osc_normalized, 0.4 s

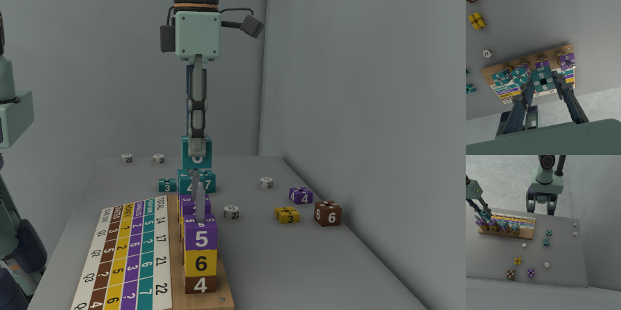R 420 -365 1042, 1 0 -100, -9 -100 0, 43. Base. Camera 308 -993 1197, 25 93 -27, 97 -25 4

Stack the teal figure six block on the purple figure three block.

[-0.002, 0.000, -0.205, 0.000, 0.000, 0.000, 0.54, 0.000, 0.000, 0.000]
